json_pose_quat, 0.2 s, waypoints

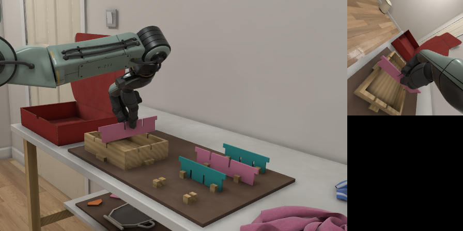R 466 -90 107, 28 -3 -96, 31 95 6, 0, tips 19 48 149, 31 65 150, 9 66 150, -13 52 67. Camera -360 -644 375, 87 44 -24, 46 -89 3
{"arm": {"position": [0.466, -0.090, 0.107], "rotation": [0.144, 0.162, 0.976, 0.009], "gripper": 0.000, "thumb": [0.019, 0.048, 0.149], "index": [0.031, 0.065, 0.150], "middle": [0.009, 0.066, 0.150], "ring": [-0.013, 0.052, 0.067]}}

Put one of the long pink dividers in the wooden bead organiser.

{"arm": {"position": [0.466, -0.089, 0.105], "rotation": [0.143, 0.173, 0.974, 0.021], "thumb": [0.021, 0.068, 0.141], "index": [0.029, 0.056, 0.147], "middle": [0.008, 0.057, 0.146]}}
